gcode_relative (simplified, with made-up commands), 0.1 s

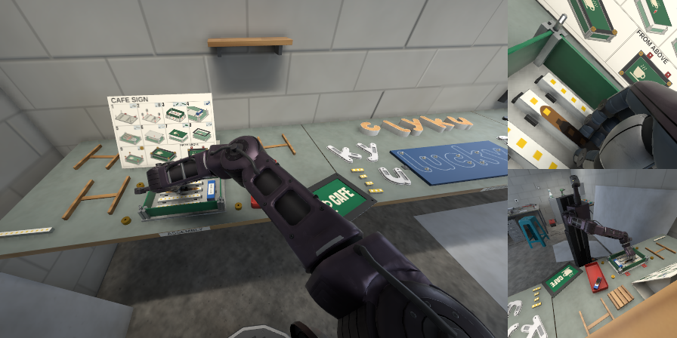R 647 -1 841, 7 -3 -100, 94 -32 8, 8, tips 13 30 104, 20 51 105, 5 51 105, -8 34 49, -18 34 44. Base. Head -28 42. Camera 126 -40 1349, 66 -35 -67, -47 -89 0

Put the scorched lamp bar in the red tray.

G91 G1 X0.3 Y-0.1 Z0.5 A0.6 B1.7 C0.1 S0.0
M100 (ring) 0.1 1.0 -1.6
